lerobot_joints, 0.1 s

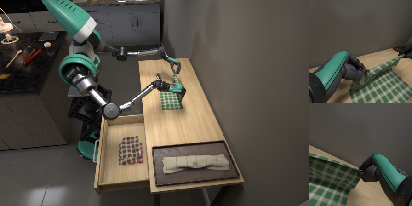R joints 45 42 -45 95 13 -47 58, 661 -202 1003, 48 11 -87, 88 -9 47, 0, tips 14 43 124, 17 54 126, 4 52 126, -13 47 121, -28 49 109. L joints 50 13 -24 61 67 -51 6, 675 41 1000, 1 -71 -70, -97 16 -18, 0, tips 15 -38 124, 23 -50 126, 3 -48 125, -13 -47 122, -28 -49 110. Torso joints 318. Base. Camera 354 -1139 1863, 9 71 -70, 99 -12 0
{"right_j1.pos": 45.4, "right_j2.pos": 42.1, "right_j3.pos": -45.3, "right_j4.pos": 94.8, "right_j5.pos": 13.0, "right_j6.pos": -47.2, "right_j7.pos": 57.8, "right_grip.pos": 0, "right_thumb_x.pos": 13.9, "right_thumb_y.pos": 43.0, "right_thumb_z.pos": 124.1, "right_index_x.pos": 17.0, "right_index_y.pos": 53.9, "right_index_z.pos": 126.1, "right_middle_x.pos": 4.3, "right_middle_y.pos": 52.2, "right_middle_z.pos": 125.7, "right_ring_x.pos": -12.7, "right_ring_y.pos": 46.8, "right_ring_z.pos": 121.4, "right_little_x.pos": -28.0, "right_little_y.pos": 48.8, "right_little_z.pos": 108.7, "left_j1.pos": 50.4, "left_j2.pos": 13.1, "left_j3.pos": -24.4, "left_j4.pos": 61.3, "left_j5.pos": 66.9, "left_j6.pos": -50.9, "left_j7.pos": 6.0, "left_grip.pos": 0, "left_thumb_x.pos": 14.8, "left_thumb_y.pos": -38.3, "left_thumb_z.pos": 124.3, "left_index_x.pos": 22.8, "left_index_y.pos": -49.9, "left_index_z.pos": 125.6, "left_middle_x.pos": 3.3, "left_middle_y.pos": -48.0, "left_middle_z.pos": 125.0, "left_ring_x.pos": -12.9, "left_ring_y.pos": -46.7, "left_ring_z.pos": 121.8, "left_little_x.pos": -27.9, "left_little_y.pos": -49.0, "left_little_z.pos": 109.5, "t1.pos": 317.7, "forward.pos": 0.0, "left.pos": 0.0, "turn_left.pos": 0.0}

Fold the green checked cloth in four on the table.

{"right_j1.pos": 42.0, "right_j2.pos": 43.0, "right_j3.pos": -44.4, "right_j4.pos": 98.8, "right_j5.pos": 7.8, "right_j6.pos": -48.7, "right_j7.pos": 61.2, "right_grip.pos": 0, "right_thumb_x.pos": 18.0, "right_thumb_y.pos": 68.7, "right_thumb_z.pos": 112.1, "right_index_x.pos": 19.2, "right_index_y.pos": 36.2, "right_index_z.pos": 119.6, "right_middle_x.pos": 4.5, "right_middle_y.pos": 44.3, "right_middle_z.pos": 122.2, "right_ring_x.pos": -12.6, "right_ring_y.pos": 46.8, "right_ring_z.pos": 121.1, "right_little_x.pos": -27.9, "right_little_y.pos": 49.2, "right_little_z.pos": 109.2, "left_j1.pos": 51.0, "left_j2.pos": 13.4, "left_j3.pos": -24.7, "left_j4.pos": 60.2, "left_j5.pos": 70.2, "left_j6.pos": -53.7, "left_j7.pos": -1.7, "left_grip.pos": 0, "left_thumb_x.pos": 18.1, "left_thumb_y.pos": -63.3, "left_thumb_z.pos": 112.6, "left_index_x.pos": 18.9, "left_index_y.pos": -34.2, "left_index_z.pos": 119.0, "left_middle_x.pos": 4.6, "left_middle_y.pos": -41.0, "left_middle_z.pos": 121.1, "left_ring_x.pos": -12.9, "left_ring_y.pos": -46.6, "left_ring_z.pos": 121.7, "left_little_x.pos": -27.9, "left_little_y.pos": -49.0, "left_little_z.pos": 109.5, "t1.pos": 317.7, "forward.pos": -0.2, "left.pos": 0.0, "turn_left.pos": 0.0}
